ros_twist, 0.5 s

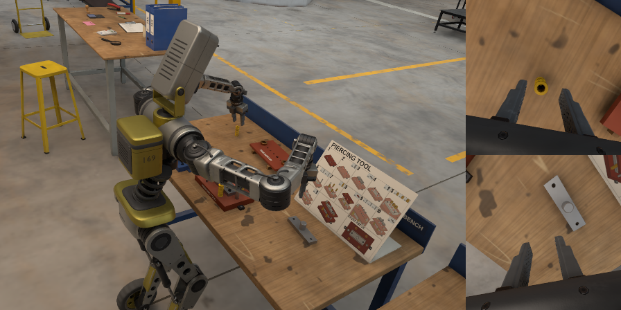R 374 -360 191, 0 0 -100, 87 -50 0, 33. L 635 374 89, 25 7 -97, 25 -97 0, 46. Base. Camera -527 -1165 1032, 51 69 -51, 83 -55 10

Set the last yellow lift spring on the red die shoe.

right_twist: {linear: {x: 0.000, y: 0.000, z: 0.000}, angular: {x: 0.00, y: 0.00, z: 0.00}}
right_gripper: {position: 0.033}
left_twist: {linear: {x: 0.001, y: 0.004, z: -0.069}, angular: {x: -0.02, y: -0.01, z: 0.00}}
left_gripper: {position: 0.046}
cmd_vel: {linear: {x: 0.000, y: 0.000}, angular: {z: 0.000}}
